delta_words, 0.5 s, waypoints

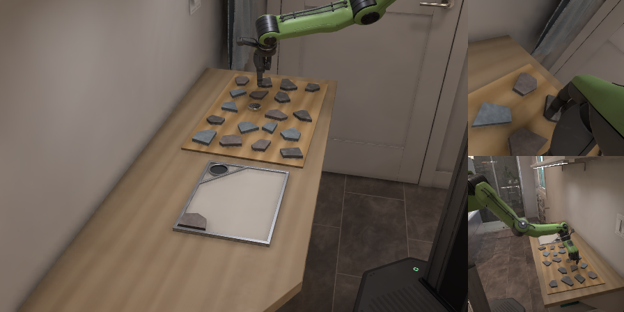R 88 654 1537, 0 100 0, 2 0 100, 40, tips 15 9 124, 15 84 125, 6 44 75, -10 40 66. Base. Camera 732, 0 53 85, 100 -1 0

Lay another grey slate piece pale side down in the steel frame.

R down 53 tipaway 0 open 1t500500500i500500500m500500500r500500500
